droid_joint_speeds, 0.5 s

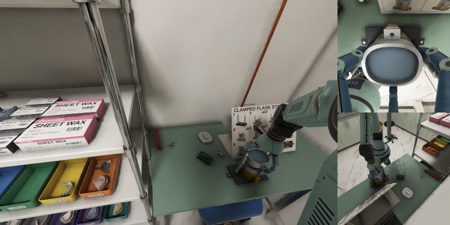R joints 39 13 111 6 50 78, 330 -271 141, 0 0 -100, -52 -86 0, 96, tips 0 -59 147, 47 27 146, -48 27 146. Torso joints 277. Base. Camera 59 196 663, 79 -13 -60, -16 -99 0

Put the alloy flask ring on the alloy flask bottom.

[0.00, 0.03, 0.02, 0.00, -0.06, -0.01, 0.43, 0.000, 0.000, 0.000, 0.000, 0.000, 0.000, 0.000, 0.000, 0.000, 0.000, 0.000, 0.000, 0.000]
